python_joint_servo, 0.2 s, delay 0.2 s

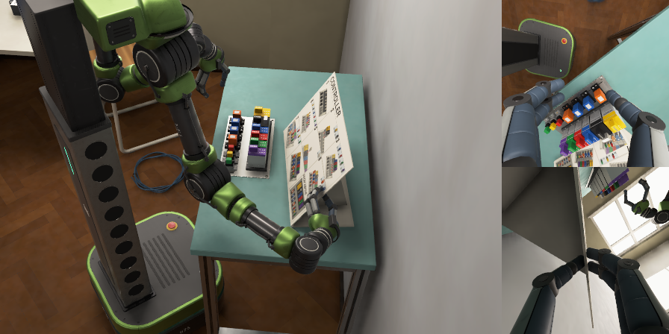R joints 73 11 79 74 -95 -156, 383 -498 137, 54 84 5, -74 45 50, 0, tips 0 -7 145, 12 8 146, -12 8 147. L joints -38 -9 140 -28 -99 -146, 357 68 153, 0 0 -100, 99 14 0, 61, tips 0 39 146, 12 -39 147, -12 -39 147. Torso joints 637. Base. Camera -328 -1217 1303, 37 57 -73, 84 -54 1
right.servo_j([1.281, 0.191, 1.382, 1.283, -1.658, -2.717])
right.gripper.move(0.000)
right.move_thumb(0.000, -0.007, 0.145)
right.move_index(0.012, 0.008, 0.146)
right.move_middle(-0.012, 0.008, 0.147)
left.servo_j([-0.666, -0.160, 2.437, -0.489, -1.731, -2.552])
left.gripper.move(0.061)
left.move_thumb(0.000, 0.039, 0.146)
left.move_index(0.012, -0.039, 0.147)
left.move_middle(-0.012, -0.039, 0.147)
torso.move(0.637)
base.move(0.000, 0.000, 0.000)

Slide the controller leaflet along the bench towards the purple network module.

right.servo_j([1.306, 0.220, 1.346, 1.279, -1.680, -2.733])
right.move_thumb(0.000, 0.007, 0.139)
right.move_index(0.012, -0.002, 0.141)
right.move_middle(-0.012, -0.004, 0.142)
left.move_thumb(0.000, 0.039, 0.145)
left.move_index(0.012, -0.038, 0.147)
